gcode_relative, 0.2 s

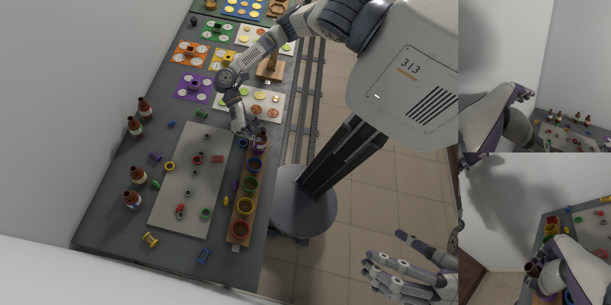R 229 -264 115, -34 79 -51, 92 39 -2, 14, tips 16 25 124, 16 63 125, 6 45 62, -10 43 56, -22 42 51. L 425 113 414, -9 -85 -52, -85 34 -41, 96, tips 15 11 123, 21 -104 125, 4 -104 125, -13 -105 122, -28 -103 103. Base. Camera 662 -72 860, -37 -27 -89, -67 74 5

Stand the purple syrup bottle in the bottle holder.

T1 G91 G1 X0.0 Y0.0 Z0.0 A0.0 B0.0 C0.0 S19.9
T1 M100 (thumb) 0.4 0.9 0.0
T1 M100 (index) 0.1 4.0 0.0
T1 M100 (middle) 0.1 -1.2 3.2
T1 M100 (ring) 0.3 -0.4 3.7
T1 M100 (little) -0.4 -1.0 3.1
